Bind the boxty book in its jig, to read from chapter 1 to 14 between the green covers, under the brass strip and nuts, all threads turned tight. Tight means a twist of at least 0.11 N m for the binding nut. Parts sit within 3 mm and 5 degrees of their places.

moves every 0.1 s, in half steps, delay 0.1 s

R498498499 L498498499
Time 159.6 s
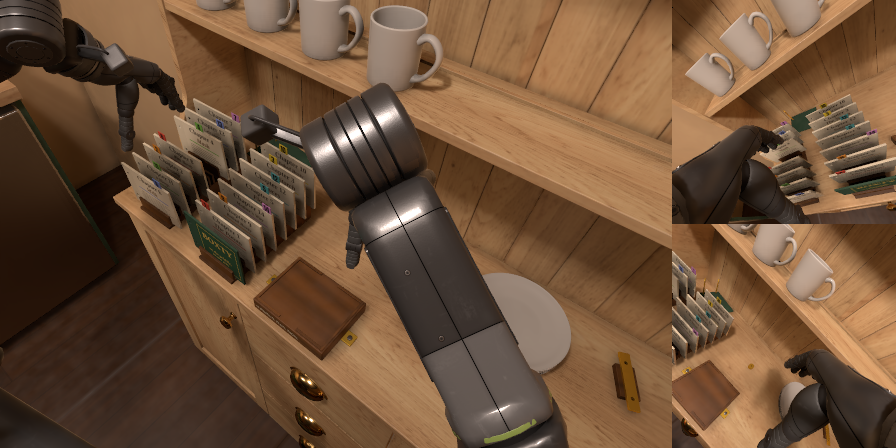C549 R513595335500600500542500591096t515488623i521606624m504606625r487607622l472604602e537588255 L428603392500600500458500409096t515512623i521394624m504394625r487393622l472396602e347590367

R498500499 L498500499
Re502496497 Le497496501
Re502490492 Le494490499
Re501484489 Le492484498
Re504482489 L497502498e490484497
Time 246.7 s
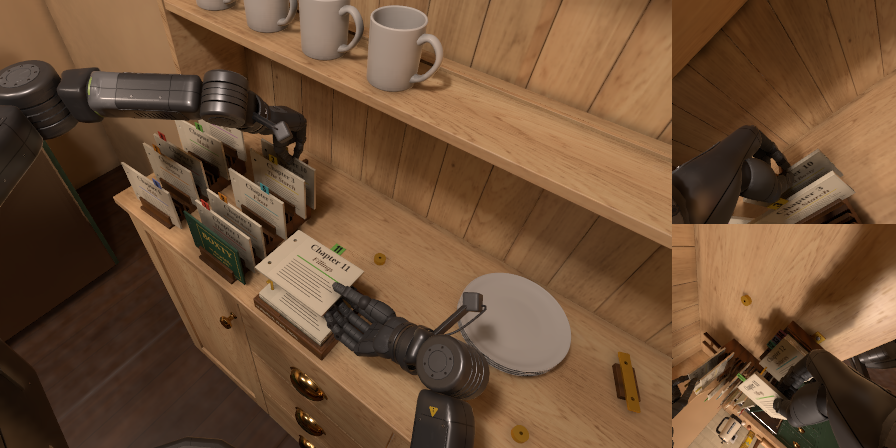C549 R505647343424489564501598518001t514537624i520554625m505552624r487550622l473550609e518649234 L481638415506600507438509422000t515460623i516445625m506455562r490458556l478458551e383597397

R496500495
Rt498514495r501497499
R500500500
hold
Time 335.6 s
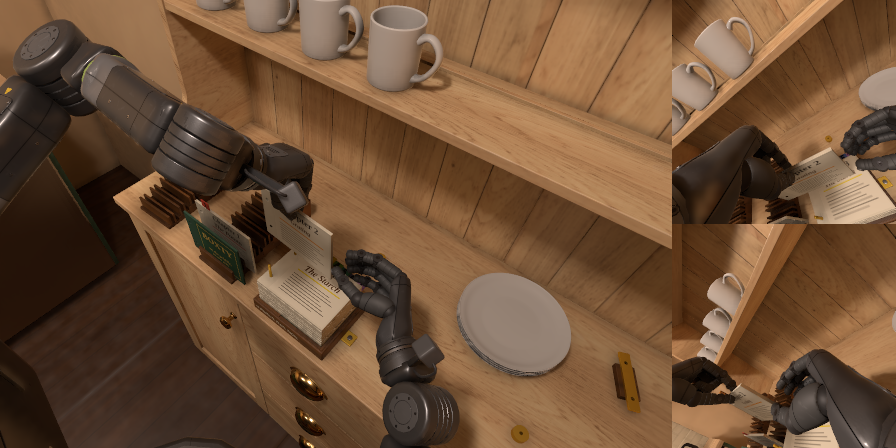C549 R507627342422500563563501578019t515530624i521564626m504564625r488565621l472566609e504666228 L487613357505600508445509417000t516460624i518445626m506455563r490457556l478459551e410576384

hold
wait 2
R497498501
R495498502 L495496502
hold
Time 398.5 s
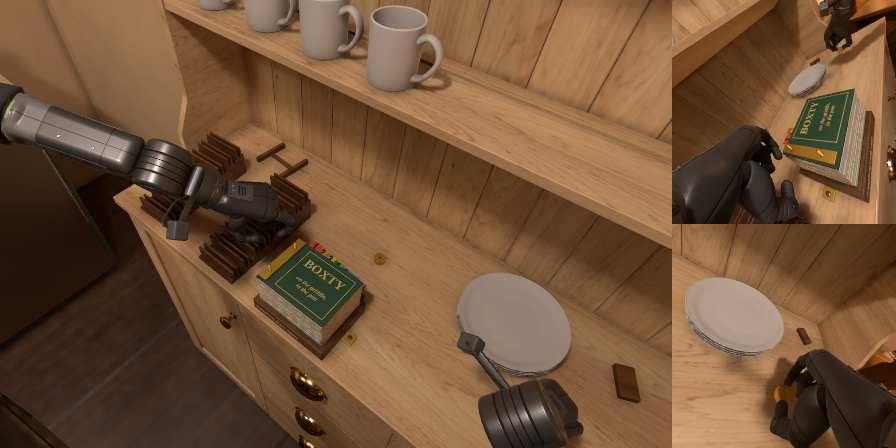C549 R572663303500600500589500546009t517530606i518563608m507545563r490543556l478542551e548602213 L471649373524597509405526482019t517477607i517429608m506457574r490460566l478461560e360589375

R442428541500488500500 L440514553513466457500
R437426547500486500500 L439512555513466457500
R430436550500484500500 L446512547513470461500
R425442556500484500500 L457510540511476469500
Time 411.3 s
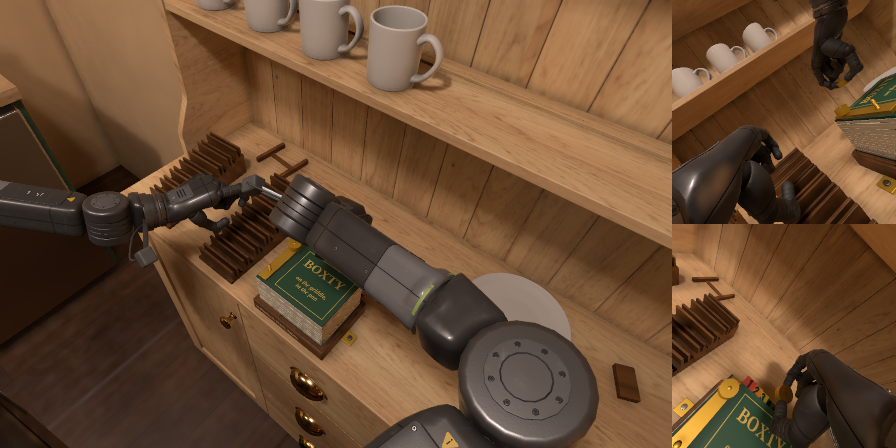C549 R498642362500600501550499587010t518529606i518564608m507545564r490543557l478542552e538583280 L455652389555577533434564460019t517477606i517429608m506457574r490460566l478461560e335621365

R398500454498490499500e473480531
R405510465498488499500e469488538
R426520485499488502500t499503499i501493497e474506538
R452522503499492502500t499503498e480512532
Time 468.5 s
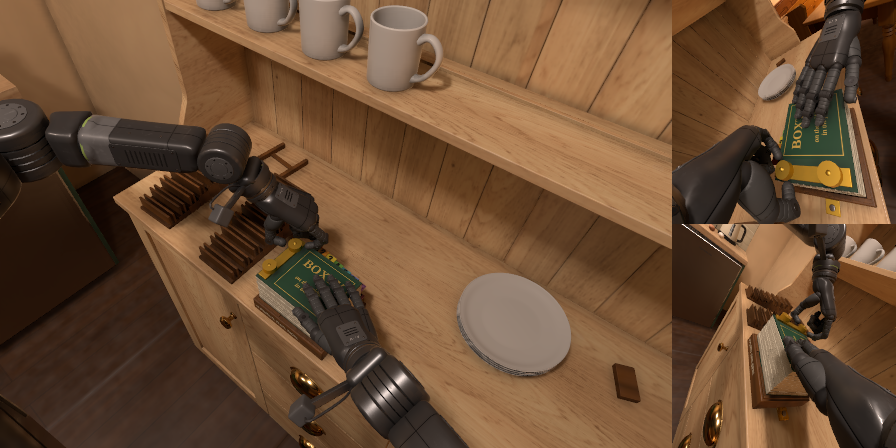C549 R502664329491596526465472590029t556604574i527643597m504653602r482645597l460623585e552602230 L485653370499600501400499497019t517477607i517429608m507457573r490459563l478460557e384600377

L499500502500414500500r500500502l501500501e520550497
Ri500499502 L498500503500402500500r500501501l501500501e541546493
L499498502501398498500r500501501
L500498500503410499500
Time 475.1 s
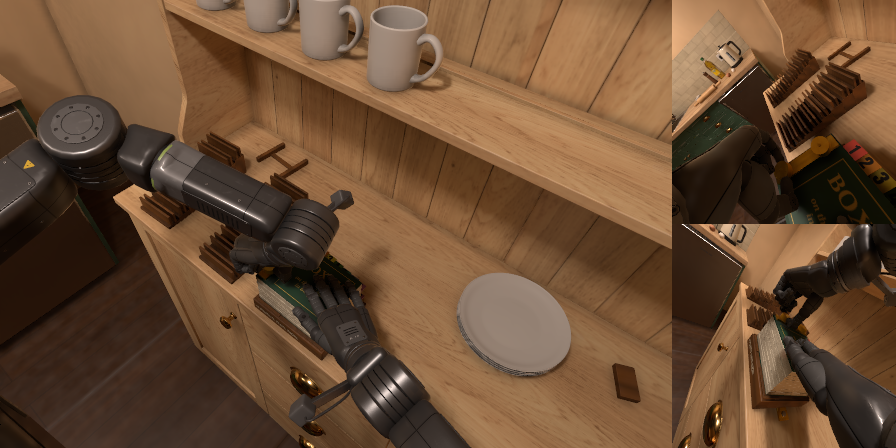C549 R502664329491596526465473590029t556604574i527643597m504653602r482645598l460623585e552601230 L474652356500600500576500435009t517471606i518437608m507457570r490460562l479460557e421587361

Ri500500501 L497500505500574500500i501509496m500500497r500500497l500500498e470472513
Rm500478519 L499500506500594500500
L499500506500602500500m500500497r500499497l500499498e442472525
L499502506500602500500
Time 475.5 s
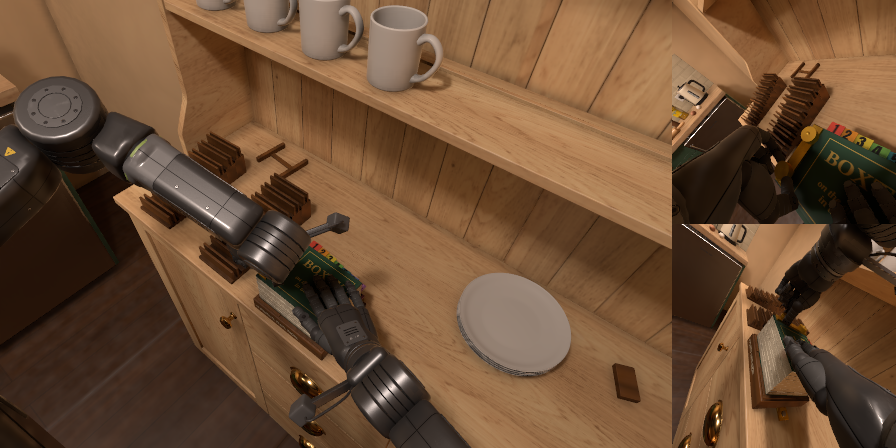C549 R502664329491596526465473590030t556604574i527644597m504654602r482645598l460623585e552601231 L474652357501600500530500405009t518471607i518437608m507457567r490460559l479460554e412582365

Ri500496504 L499502506500604500500m500500497r500499498l500499498
Rm501477519 L500502504500604500500e413494531
Ri500497503 L500502504500604500500
Ri500500499 L500502504500604500500m500499499r500499499l500499499e408504524
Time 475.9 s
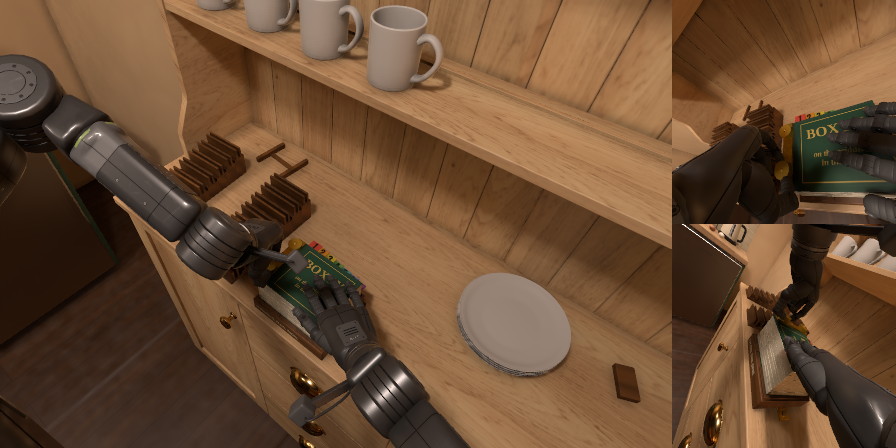C549 R502664329491596526465473590029t556604574i527643598m504653602r482645598l460623585e552602230 L474652357500600500458500409009t518471607i518437608m507457564r490459557l478459552e395580371

L501502503500604500500
L501502503500600500500
Ri500499501 L501502503498592499500t499494497m500499500r499499499e442510509
Ri500500501 L501502503498580499500
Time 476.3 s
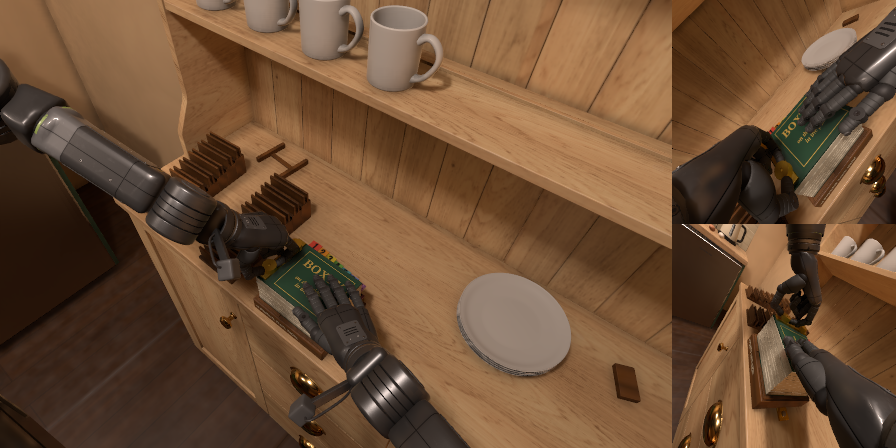C549 R502664329491596526465473590030t556604574i527643596m504653602r482645598l460623585e552602230 L475652357499600500408500461009t518471607i518437608m507456563r490458556l478458551e380582374

Rm500478518 L501500503498574499500
L501500503498570499500
L501500503501568498500e490556513
Ri500499501 L501500503501570498500e498590515
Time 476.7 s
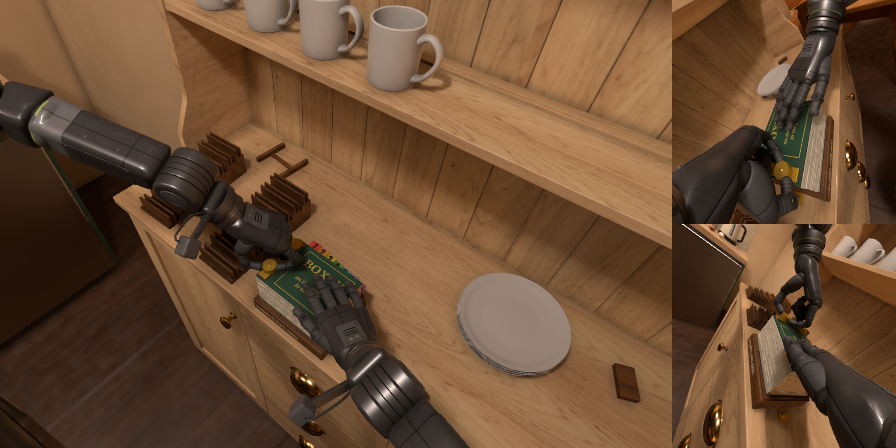C549 R502664329491596526465473590030t556604574i527644596m504653602r482645597l460623585e552601230 L475652357500600500401500512010t517471607i518437608m507455563r489458556l478458551e377588376

L501500503500578500500
L501500503500588500500
Ri500499500 L502500501500596500500
L502500501500602500500
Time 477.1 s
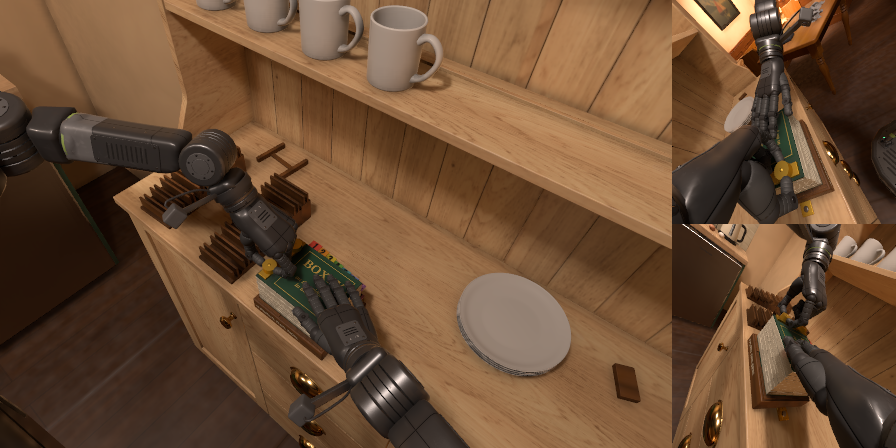C549 R502664329491596526465473590030t556604574i527644596m504653602r482645597l460623585e552601230 L475652357500600500423500564010t517471607i518437608m507455563r489458556l478458551e384603377

Rm501478519 L502500501500604500500
L500500500501602498500e595506478
Ri500501500 L500500500500586500500
L500500500502566501500t500495497i501507497
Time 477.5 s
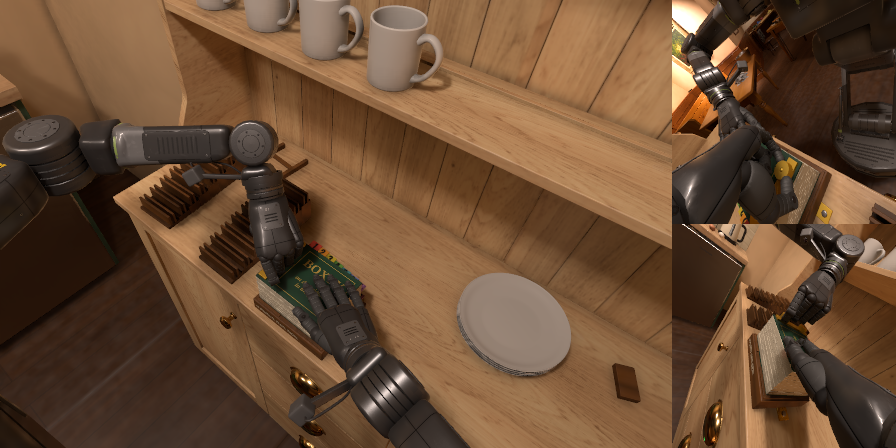C549 R502664329491596526465473590030t556604574i527644596m504654601r482645597l460623585e552601230 L475652356501600499484501599010t517471607i518437608m507455563r489458556l478458551e401606373

Ri500499502 L499500502502538501500t500498499i500503499
Ri500499502r500499500 L499500502502518501500t500501500i500499500
Ri500499501m500477519 L499500502502504501500
Ri500500499 L501500503502496501500t499502500i500498500
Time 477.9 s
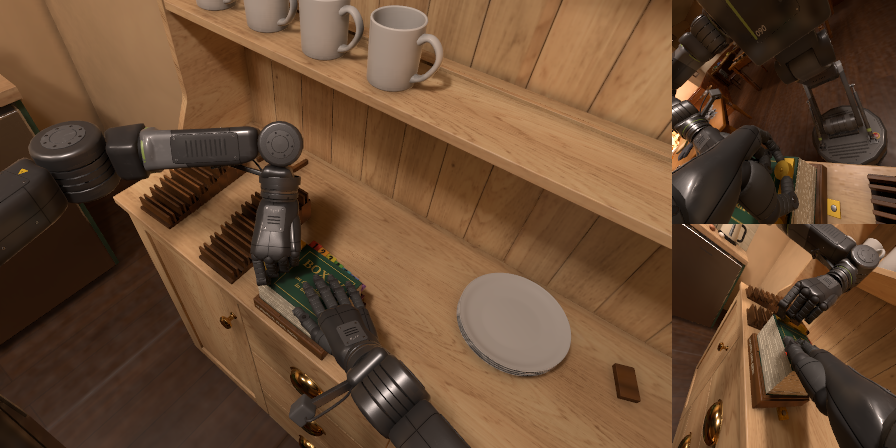C549 R502664329491596526465473590030t556604574i527644596m505654601r482645597l460623585e552601230 L475652356501600499509501600011t518471607i518436608m507455563r489458556l478458551e406606371

L501500503502476501500t499503500i500498499
Ri500499501m500477519 L498500503502454501500t499506500i499494500m500500501r500500501l500500501e456496517
L496500502500426500500i499494500m500501505r500500503l501502503
Rm500477520r500501499 L498498503500402500500m500500506r500501504l501503505e406492525
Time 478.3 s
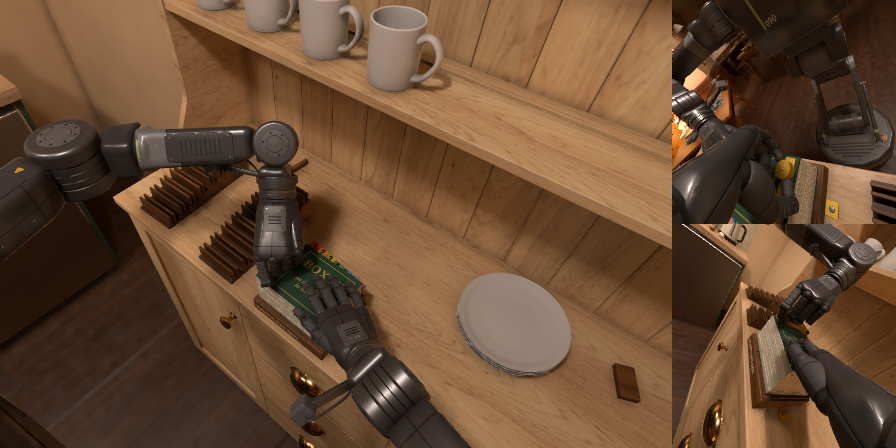C549 R502664329491596526465473590030t556604574i527644596m505654601r482645597l460623585e552602230 L475653357500600500486500599018t517476607i517432608m507455564r489458556l478458552e398606374

Rr500500501 L498498503500388500500t500500499m500500506r500502507l500501504
L498500503499388497500t500499500m500500506l500500502e410466513
L499500502499400497500r500499503l500500502e425448506
L498498503499410497500m499501503r500500502
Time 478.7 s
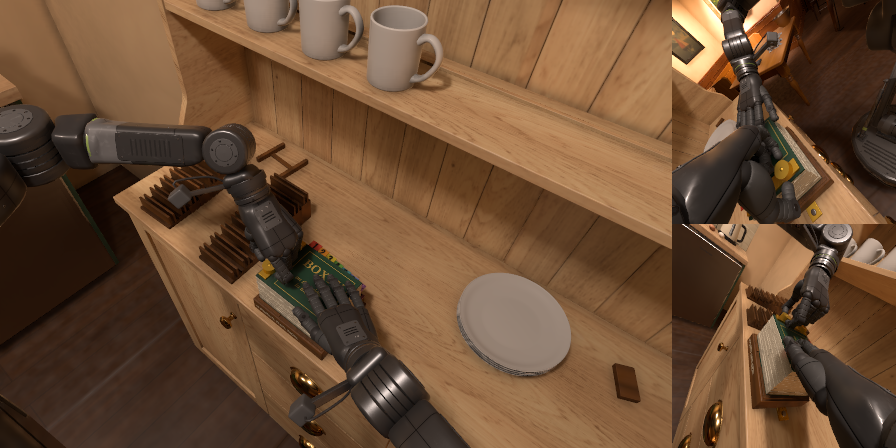C549 R502664329491596526465473590030t556604574i527644596m504654602r482645597l460623585e552601230 L475653357500600500421500561020t517477606i517429608m507456572r490460563l478460556e380599377

Ri500499501m500476519 L499498502498420499500r500500502
L499498502498424499500m500500501l501500502
L497500501500426500500m500500501
Ri500499501 L497500501500428500500e506482497
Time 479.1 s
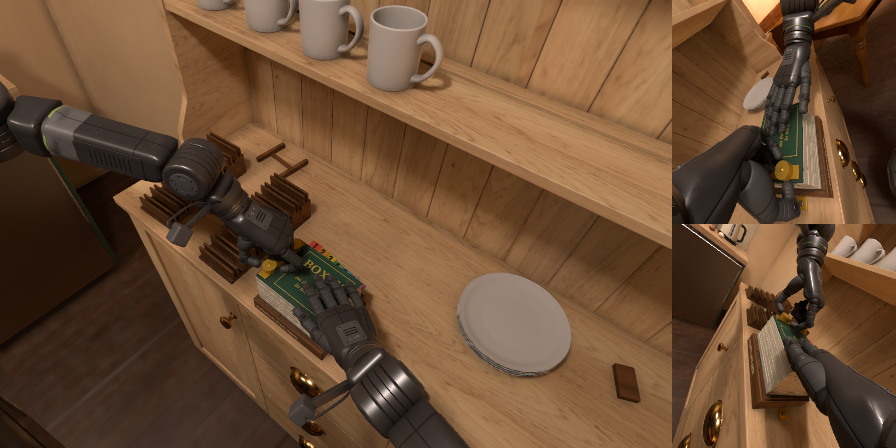C549 R502664329491596526465473590029t556604574i527643597m504653602r482645597l460623585e552602230 L475653357500600500400500509019t517477607i517429608m506456574r490459565l478460558e376588376

Rm500477519 L499500502500424500500l500501501
L500500504498416499500
L500498504500408500500
L499498502500398500500l501500500e579488487
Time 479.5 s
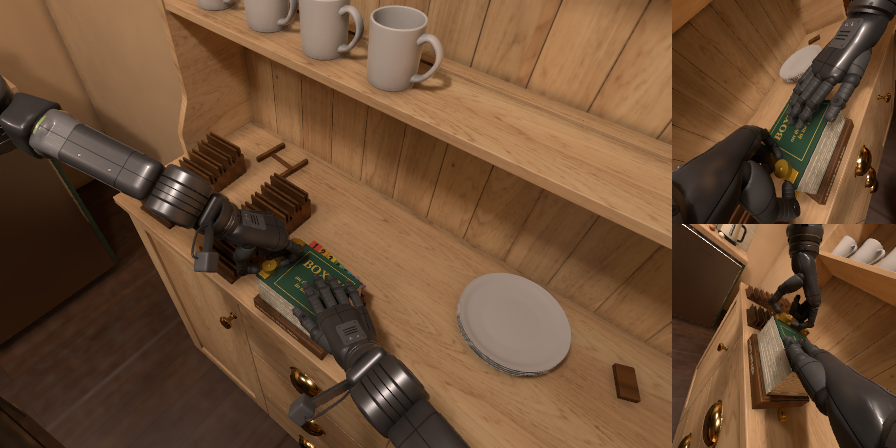C549 R502664329491596526465473590029t556604574i526643597m504653602r482645598l460623585e552601230 L474653357500600500411500454019t517477607i517429608m506456574r490459566l478461560e382588376

Ri501499501 L499498502500390500500
L499500502500386500500e602490475
Ri501499502 L499500502499386502500
L499500502499386502500
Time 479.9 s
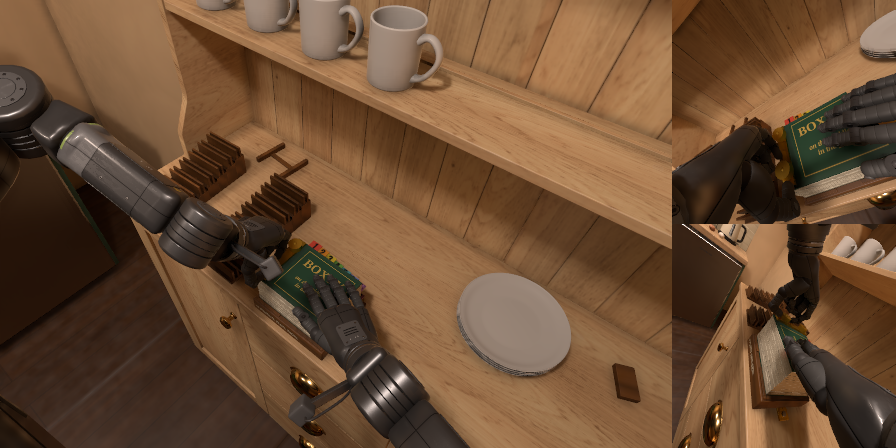C549 R502664329491596526465473590029t556604574i527643597m504653602r482645598l460623585e552601230 L474653357501600500469500405019t517477607i517429608m506456574r490459566l479461560e401586371

L498502499499386502500e594494456
L497502498499384502500e588468446
Ri500498502 L498498499501390503500t500496500i500505500e575460444
Rm500478520 L500496500499412502500t500495500
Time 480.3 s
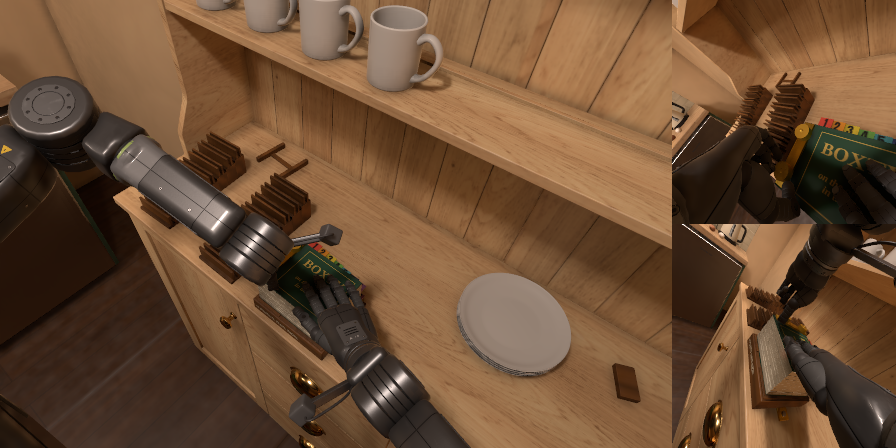C549 R502664329491596526465473590029t556604574i527644597m504653602r482645598l460623585e552601230 L474653357501600500548500412019t517477607i517429608m506456574r490459566l479461560e418582361

L500498500500440500500i501506500e529528489
Ri500499500 L497500501498466499500i501506499
R498520499i500499501m500476520 L498502503498486499500i501506499e507528504
Rm500475521 L498500503t500502500i500506500
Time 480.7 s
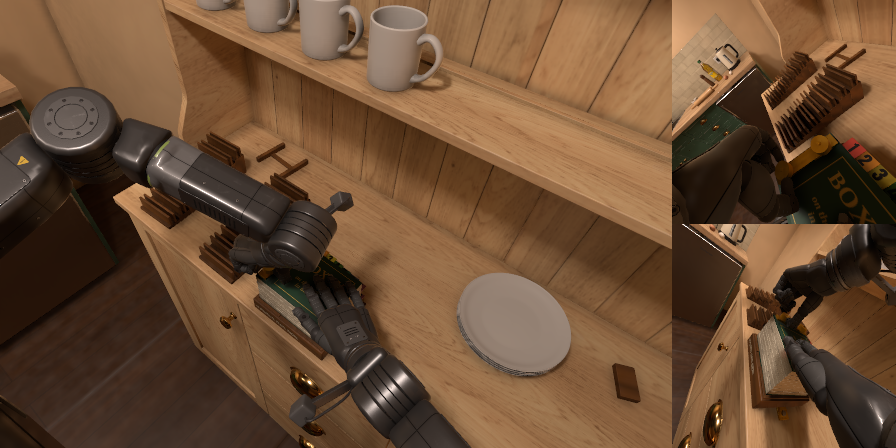C549 R502664329491596526465473590030t556604574i527643597m504654602r482645597l460623585e552601230 L474652356501600500577500437011t517472607i518436608m506456574r490459566l479461560e421587361

Lt500501499i500501499
Rm500475520 Lt500497498i500503498m500500498r500500499l500500499
Lt501493497i501505497m500500497r500500497l500500497
L499500502500506500500i501507497m500500497l501500497
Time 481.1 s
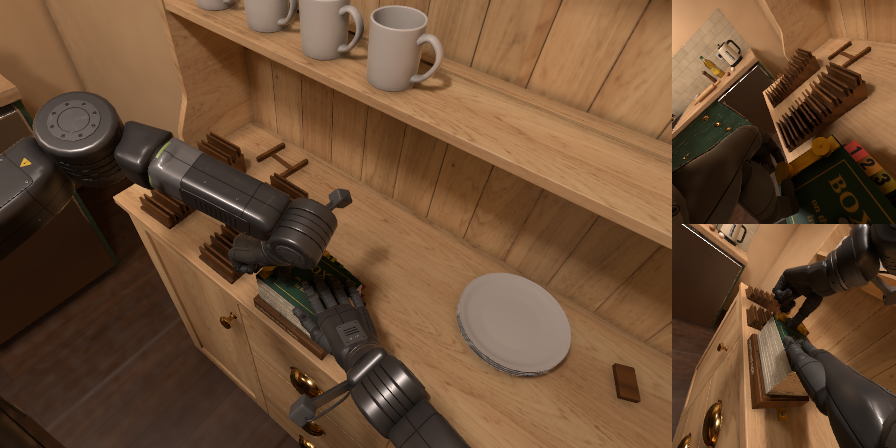C549 R502664329491596526465472590029t556604574i527643597m504653603r482645598l460623585e552601230 L474652357501600500578499437010t517472606i518438608m506456573r490459565l479461559e421587361

Rm500477518 L499500502500524500500t501493498i502509497m500500497r500500497e497482498
Rm500478518 L500500504500548500500m500500497r500500497l501499497
L500500504500576500500i502509496m500500497
Rm500478518 L499502506500594500500m500500497r500500497e453476522
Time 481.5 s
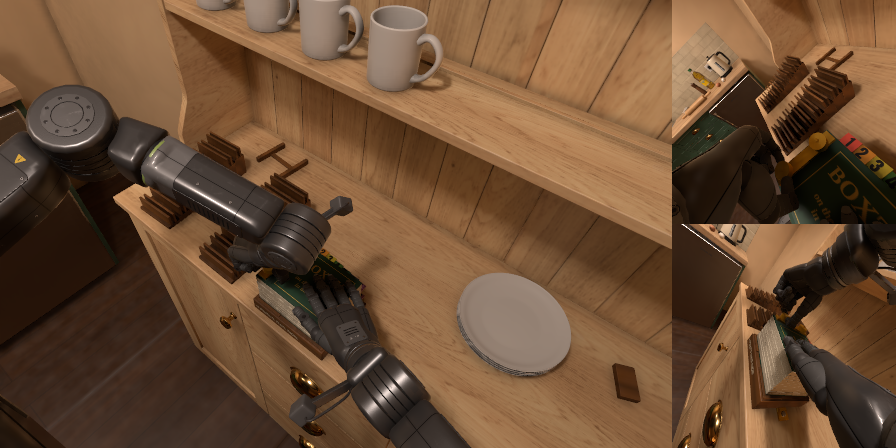C549 R502664329491596526465473590029t556604574i527643597m504653602r482645598l460623585e552601230 L474652357500600500560500420009t518471607i518437608m506456569r490460561l479460555e418583362

L499502506500602500500m500500497r500499497l500500498
L500502504500602500500e431478528
L500502504500604500500m500500497r500499497l500500498
L500502504500604500500
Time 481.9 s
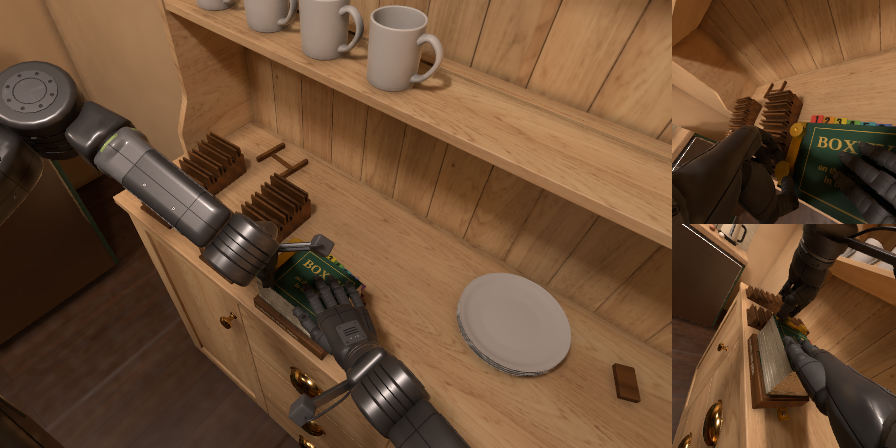C549 R502664329491596526465473590030t556604574i527643597m504653602r482645598l460623585e552601230 L474652357500600500491500400009t518471607i518437608m506456566r490459558l479460553e404579368

L500502504500602500500e414502527
Ri499499501 L501502503500604500500t499494497m500499498r500499499l500499499
L501502503500604500500
L501502503498600499500e429510512
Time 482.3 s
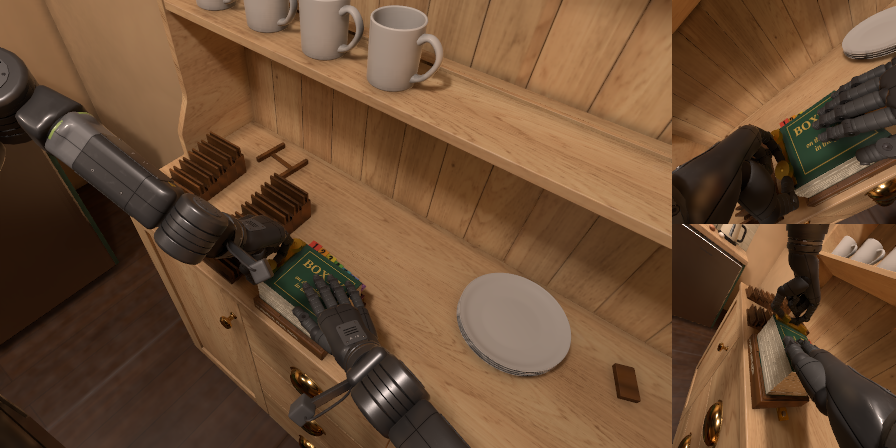C549 R502664329491596526465473590030t556604574i527643597m504653602r482645598l460623585e552601230 L475652357500600500426500433009t518471607i518437608m506456563r490458557l478459551e386581373

L501502503498588499500
L499502502498576499500
L501502503498570499500
Ri500499501 L501502503500568500500
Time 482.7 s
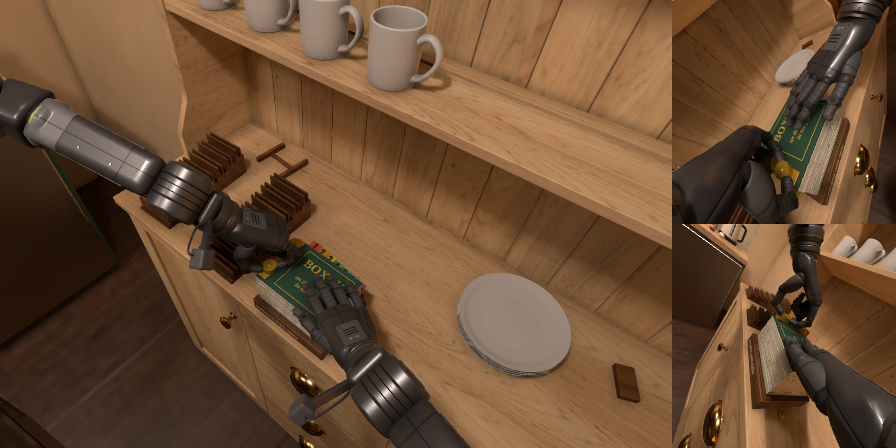C549 R502664329491596526465473590030t556604574i526643597m504653602r482645598l460623585e552601230 L475652357500600500401500488009t518471607i518437608m506455563r490458556l478459551e377582375

L502502501500568500500e492560514
L502502501499570502500e505594516
L501502503499578502500
L500502500500586500500
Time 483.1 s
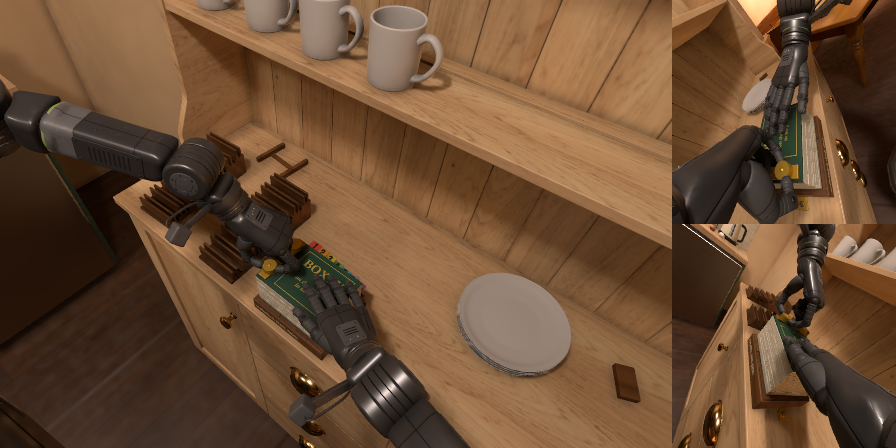C549 R502664329491596526465473590029t556604574i526643597m504653602r482645598l460623585e552601230 L475652357500600500407500537009t518471607i518437608m506455563r490458556l478459551e378597377

Rm501478519 L500502500500596500500
L500502500499602502500
Ri500500501 L500500500499604502500
Rm501478519 L500500500499602502500e596508476
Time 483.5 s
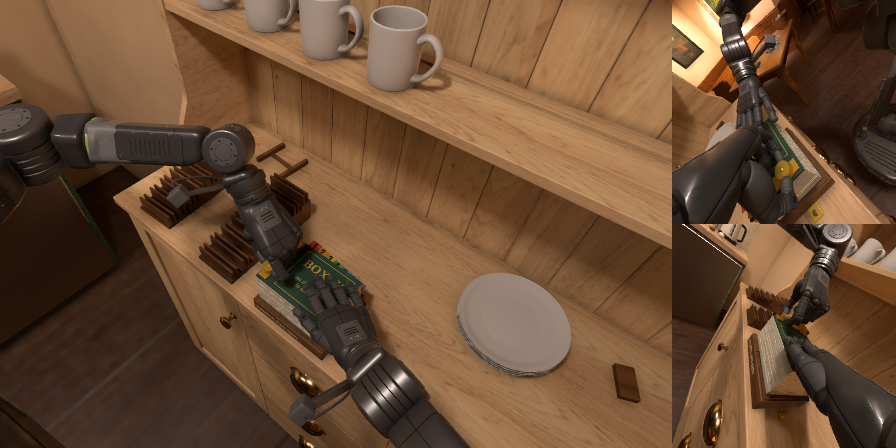C549 R502664329491596526465473590030t556604574i527644596m504654602r482645597l460623585e552601230 L475652357500600500451500587009t518471607i518437608m506455563r490458556l478459551e392605376

L500500500500586500500
Ri500499501 L499500502500566500500t500496498i501508497r500499499l500499500
L499500502500540500500t499498499i500503499r500499500
L499500502501518503500t500501500i500499500r500501500l500501500
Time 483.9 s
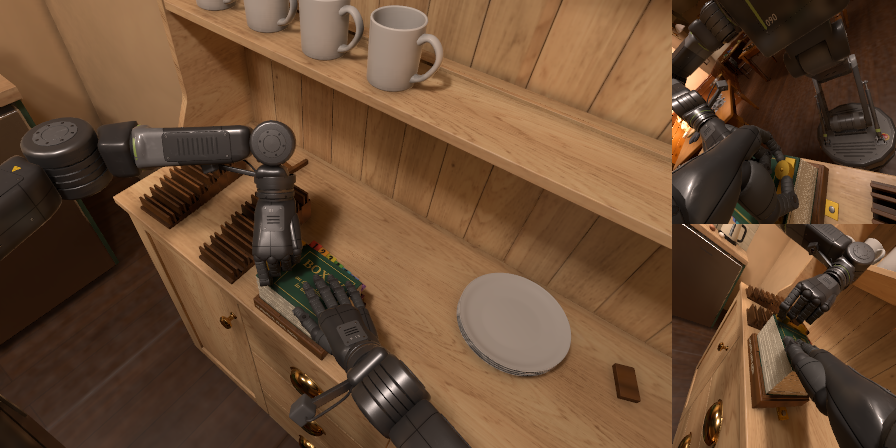C549 R502664329491596526465473590030t556604574i527644597m505654602r483645597l460623585e552601230 L475652356501600499505501600009t518471607i518437608m506455563r490457556l478458551e405606372

Rm500478519 Lr500501500l500501500
Ri500499501 L499500502502496501500t499503500i500498500
Ri501500499 L499500502500476500500i500498500
L498500503500454500500t499506500i499494500m500500501r500500501l501500501e456498517
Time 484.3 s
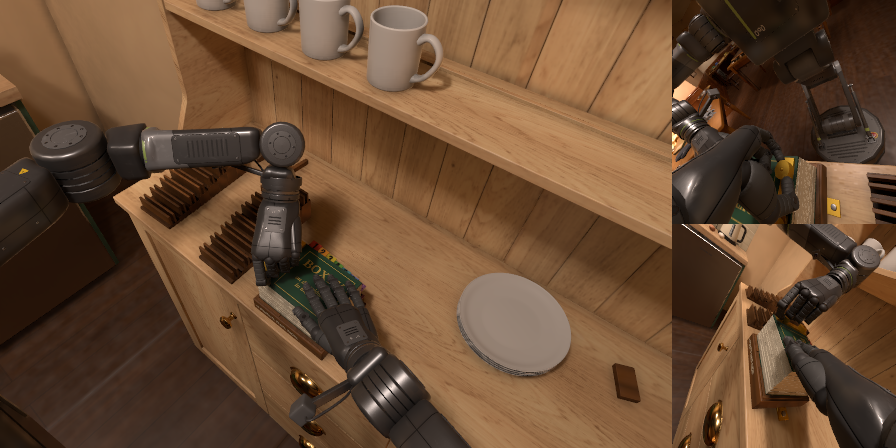C549 R502664329491596526465473590029t556604574i527643598m505653602r483645597l460623585e552601230 L475653356500600500506500600012t518473607i518435609m506455563r490458556l478459551e405606372

L498500503500424500500i499494500m500501505r500501502l501500503
Ri500500498 L498498503500400500500t500503500i499496499m500500506r500501506l501501503e403490525
Ri500500498 L496498502498388499500m500500506r500501504l501501506
Ri500500498 L496500502498388499500m500500506l500501504e410468513
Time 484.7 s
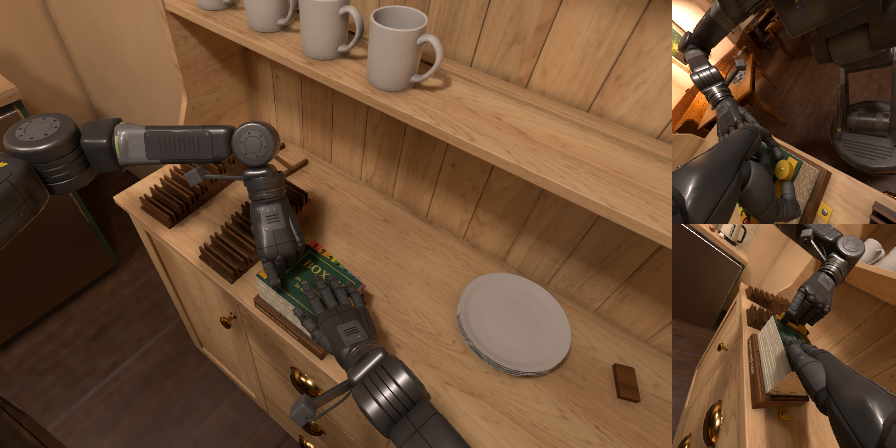C549 R502664329491596526465473590029t556604574i527643598m505653602r483645598l460623585e552601230 L475653357500600501450499587020t517478607i517429608m506456568r490459560l479460554e388604377

Ri500501497 L499500502499398497500m500501505r499499504l500500503e428446505
Ri501502496m500478518 L499498502499412497500t499500500m500501504l500500502
Ri501502495 L498498503498420499500
Ri501503494 L499500502498426499500m500500501r500500502e489440491
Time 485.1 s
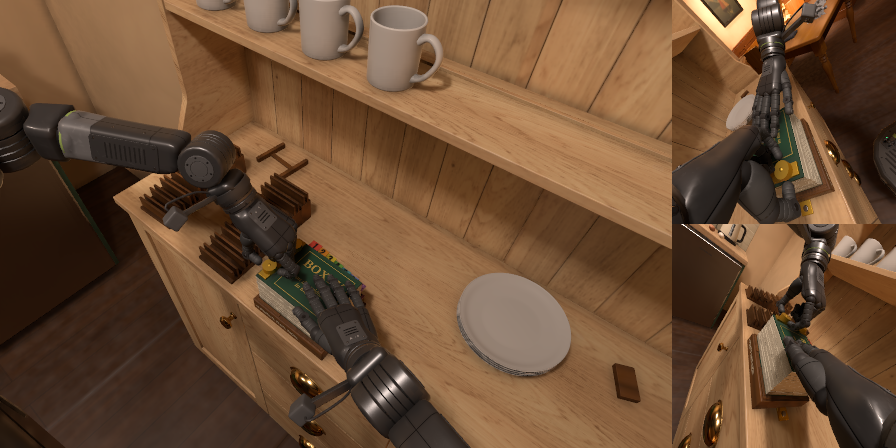C549 R502664329491596526465473590030t556604574i527644597m504653602r482645598l460623585e552601230 L475653357500600500406500535019t517478607i517429608m506457574r490459564l478460558e377593377

Ri501503493 L499498502500428500500l500500501e498450492
Ri501504493 L497500501500430500500r500501501e506484497
Ri500501497 L498500503500424500500
Ri499498504 L500500504498418499500
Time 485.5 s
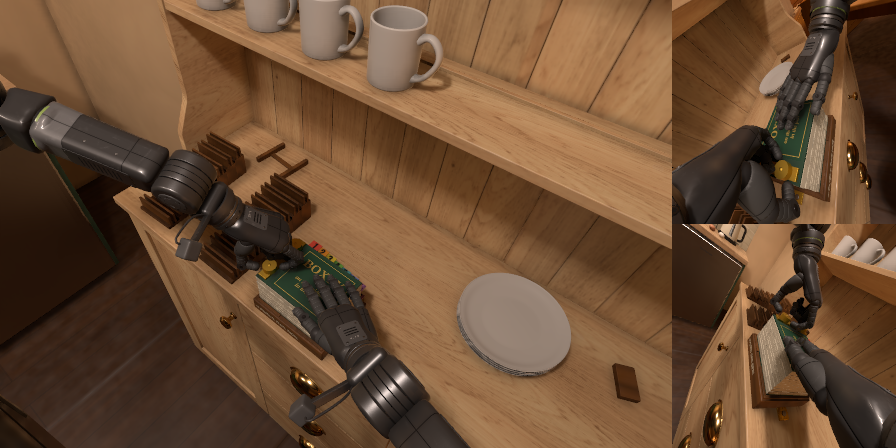C549 R502664329491596526465473590031t556604574i528647591m504654602r482645597l460623585e552601230 L474653357500600500401500484019t517478607i517429608m506457574r490459566l478461559e377587376

Ri499496506 L501498503500412500500
L499498502500400500500e573488489
L499498502500390500500
Rm500478519 L499500502500386500500e604492474
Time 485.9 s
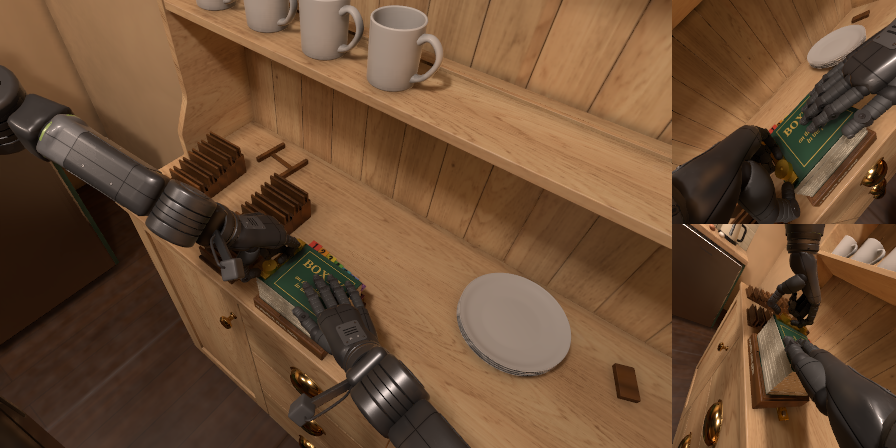C549 R502664329491596526465473590030t556604574i527644596m504654602r482645597l460623585e552601230 L474653357500600500432500427019t517478607i517429608m506457574r490460566l478460559e390585374

Ri500499501 L499500502499384502500
L499500502499384502500e600506465
Ri500499502 L498502499499384502500e593508461
L497500498499384502500e588484451
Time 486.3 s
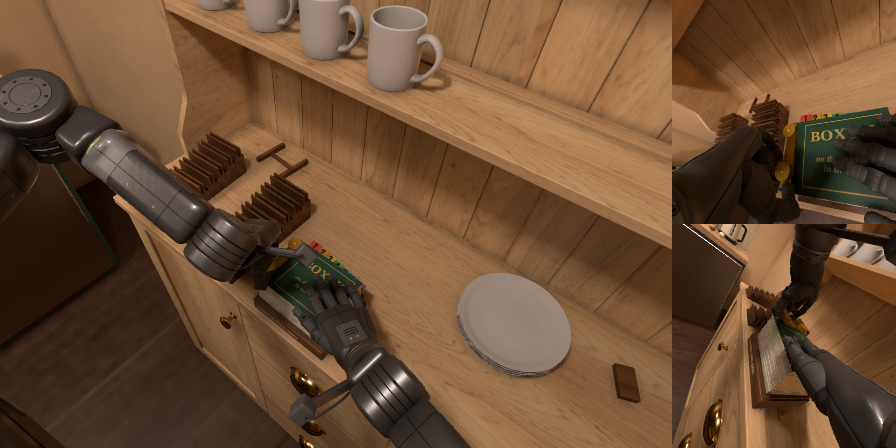C549 R502664329491596526465473590030t556604574i527644596m504654601r482645597l460623585e552602230 L474653357501600500507500400019t517478607i517429608m506457574r490460566l478460559e410586367

R498520499m500477520 L498498499499390502500t501496500i500503500e575470448
Ri500499501 L500498500499410502500t501495500i500505500
Ri500499502 L500498500500436500500e530526487
Rm500477520 L497502501500464500500t500497500i500505500e513536501
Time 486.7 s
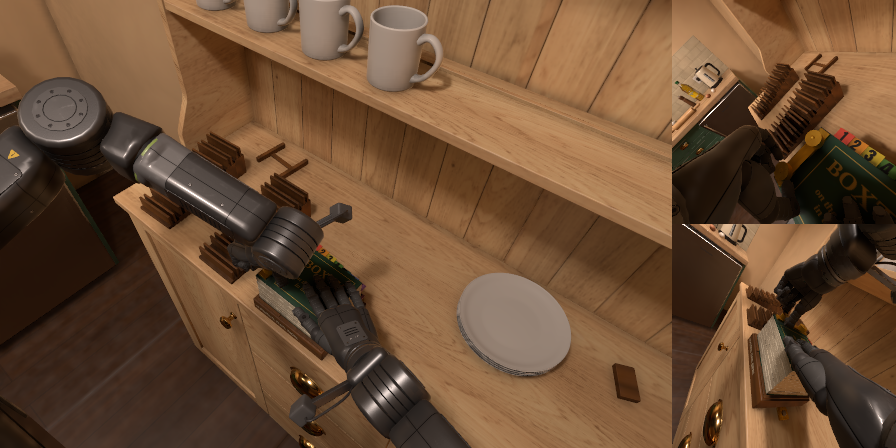C549 R502664329491596526465473590030t556604574i527644596m504654601r482645597l460623585e552601231 L474652356500600500570500429014t517474607i517433608m506457574r490460566l478460559e421585360

Ri500499501m500476520 Li501505500
Ri500498502 L499500502t500503500i501505500
L499498502498500499500i501505500e502506501
Ri500499501 Lt500498499i500502499e502506501
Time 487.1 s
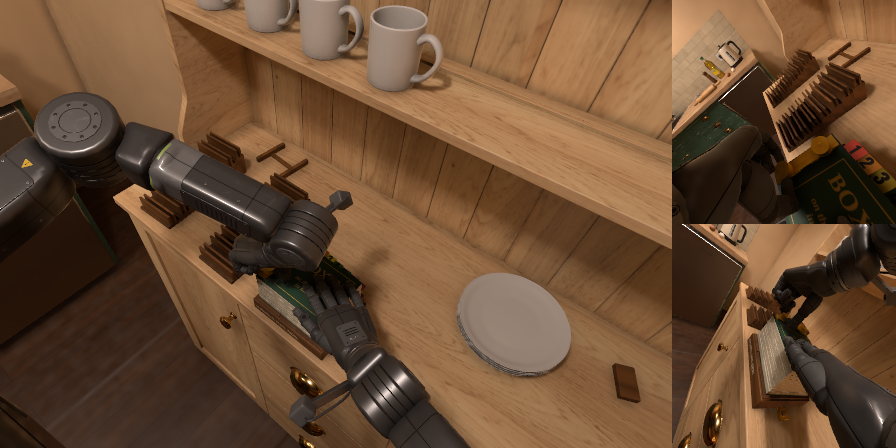C549 R502664329491596526465473590030t556604574i527644597m504654602r482645597l460623585e552601230 L474653356500600500577500437012t517474607i518437608m506457574r490460566l478460559e421588361

Ri500499501 L501500503t500494498i500504497m500500497r500500498l501500498
Lt501492497i501506496r500500497
L499500502500504500500m500500497l501499497
L498500503502522501500t501494498i502508497m500500497r500500497e497482498
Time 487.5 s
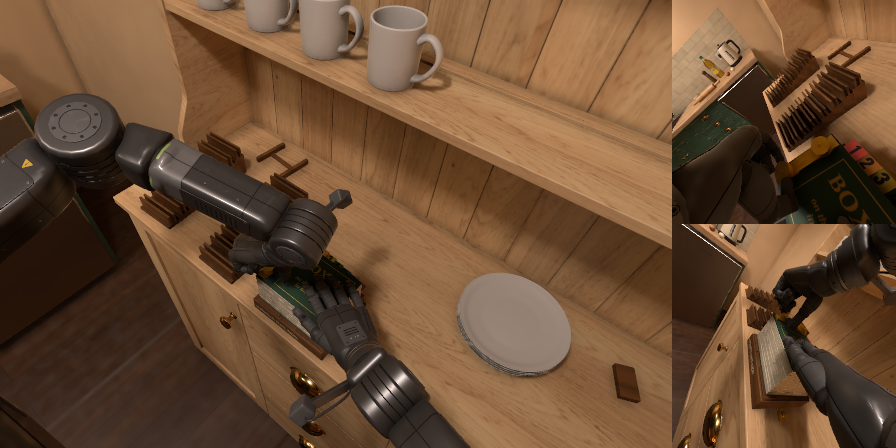C549 R502664329491596526465472590030t556604574i527644597m504653602r482645598l460623585e552601230 L474653356501600500577499437010t517472606i518437608m506457571r490460564l479460558e421588361

L500500504500546500500t500494498i501509496m500500497r500500497l501500498
L499500506500572500500m500500497l500500498
L499500506500592500500i501509496m500500497r500500497l500500498
L499500506500604500500t500494497m500500497l500500498e443470523
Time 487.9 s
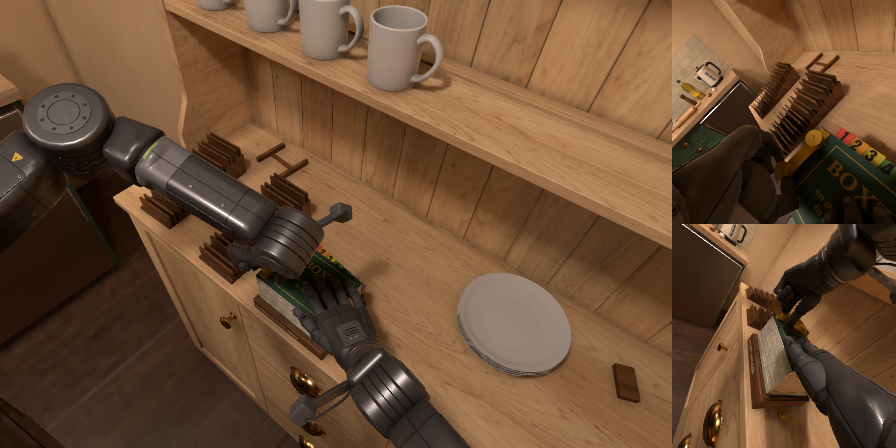C549 R502664329491596526465473590030t556604574i527644597m504653602r482645598l460623585e552601231 L474653357501600500548500412009t518471606i518437608m506457568r490460561l479460555e415583364

L500500504500606500500m500500497r500499497l500499498
L500502504500604500500m500500497l500499498
L500502504500602500500e416494531
Rm500477519 L500502504500604500500t499494497m500499498r500499498l500499498
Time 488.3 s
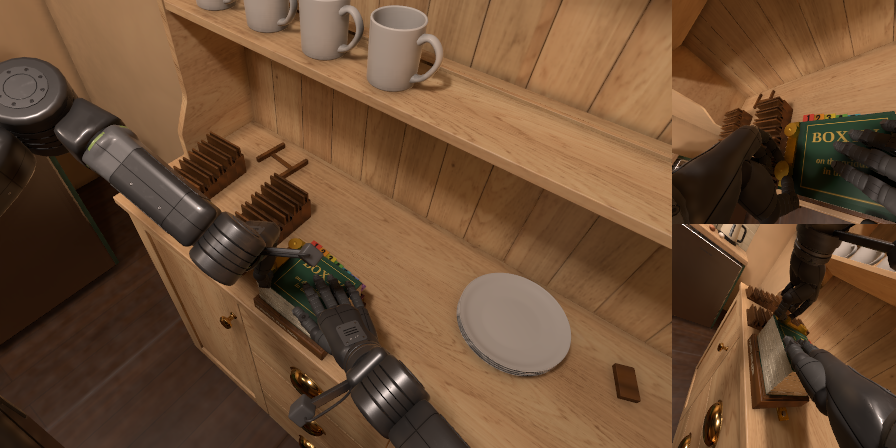C549 R502664329491596526465473590030t556604574i527644597m504653602r482645598l460623585e552601231 L474653357500600500484500401009t519471606i518437608m506457565r490459558l478459553e404580368

L500502504499602502500
L501502503499604502500e412514521
L501502503498602499500t498494497m500499500r500498499
L501502503498592499500e443504507
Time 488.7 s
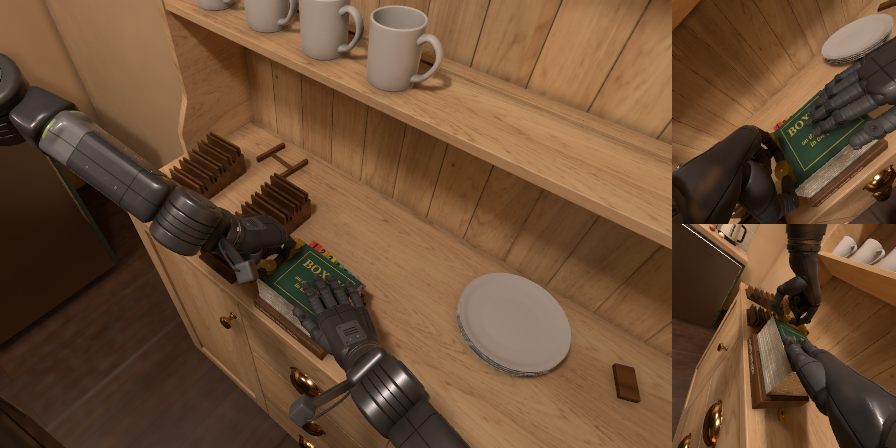C549 R502664329491596526465472590030t556604574i527644597m504653602r482645598l460623585e552601230 L475653357499600501416500446009t519471606i518437608m506456563r490458556l478458551e382582374

Rm500477518 L501502503498578499500
L501502503498572499500
L501502503498568499500
Rm501477519 L501500503500568500500e492560514
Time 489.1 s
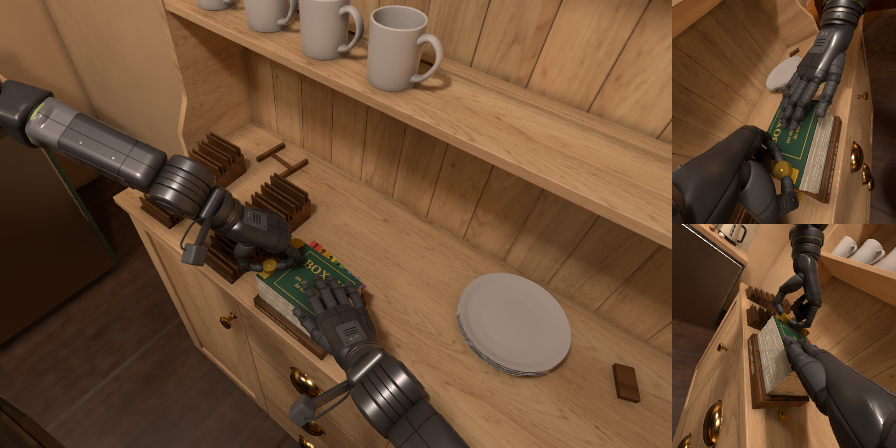C549 R502664329491596526465473590030t556604574i527644597m504653602r482645597l460623585e552602230 L475653357500600500400500500010t518471606i518437608m506455563r490457556l478458551e377584375

Ri500498501m501476519 L501500503500570500500e503592515
Rm501477519 L501502503500580500500
L501502503500588500500
Ri501500501 L502502501500596500500
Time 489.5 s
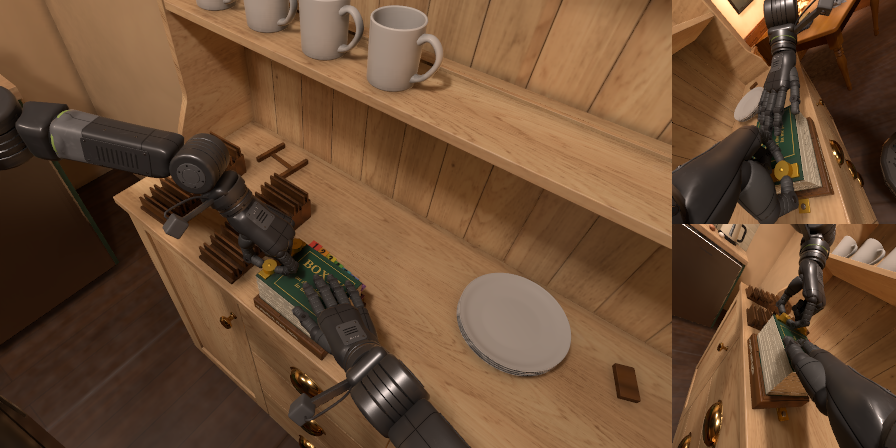C549 R502664329491596526465473590029t556604574i527643596m504653602r482645597l460623585e552601230 L475653357501600500414500550010t518470606i518437608m506455563r490457556l478458551e380600377

Ri501500500m501476520 L502502501500602500500
Ri501500501 L500500500500604500500
Ri500498502 L500500500501604503500e596506476
Rm500476520 L500500500501588503500
